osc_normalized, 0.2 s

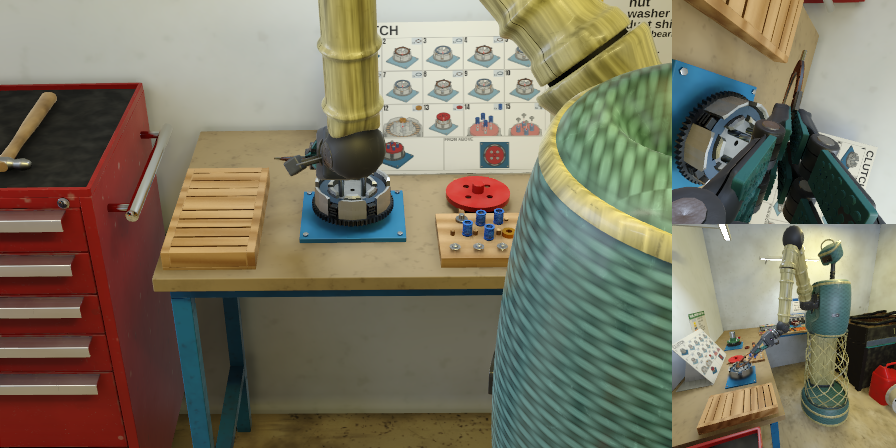R 601 -582 178, 50 -71 -49, 14 -49 86, 3. Base. Camera 103 688 895, 30 -80 -53, -94 -34 -3

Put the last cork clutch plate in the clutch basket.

[-0.053, -0.090, -0.067, -0.196, 0.004, -0.111, 1.00, 0.000, 0.000, 0.000]
